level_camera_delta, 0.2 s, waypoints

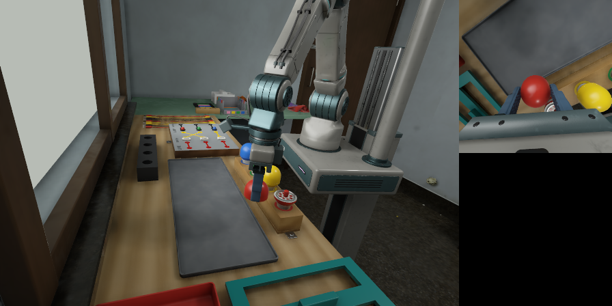R 89 294 496, 0 100 0, 16 0 99, 56. Camera 408, 3 39 92, 100 -8 0

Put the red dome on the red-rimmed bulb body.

R548482519500500500498
